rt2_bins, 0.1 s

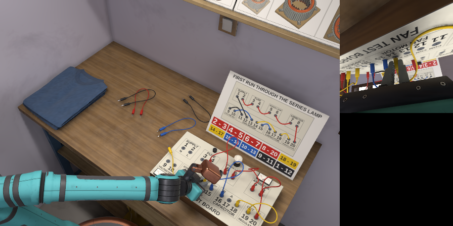R 250 -424 82, 51 -55 -66, 73 68 0, 11. Camera -350 -359 1153, 66 6 -75, 9 -100 -1

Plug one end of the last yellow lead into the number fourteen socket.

0 128 128 127 128 128 128 237
